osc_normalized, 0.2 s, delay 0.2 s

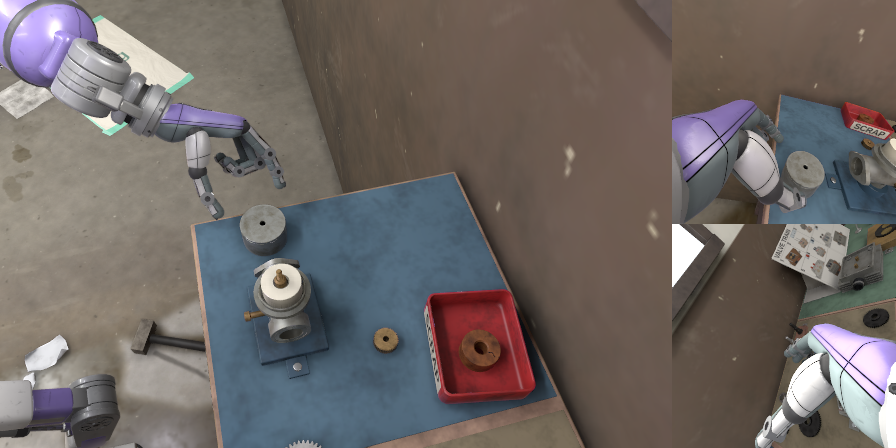R 467 -353 270, 88 37 -29, 26 -90 -36, 96, tips 15 -12 123, 21 106 124, 4 106 125, -13 107 122. L 481 143 54, 20 -70 -68, -96 -27 0, 48, tips 15 -4 124, 15 -91 126, 6 -43 74, -10 -40 66. Camera 471 -280 611, 16 52 -84, 96 -28 1

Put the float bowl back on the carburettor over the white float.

[0.000, 0.000, 0.000, 0.000, 0.000, 0.000, -1.00, 0.000, 0.000, 0.000, 0.000, 0.000, 0.000, 0.000, 0.000, 0.000, 0.000, 0.000, 0.000, 0.015, -0.062, -0.043, 0.000, 0.000, 0.000, 0.01, 0.002, 0.025, 0.002, 0.002, -0.012, 0.002, 0.006, 0.000, 0.005, 0.000, 0.001, 0.010]
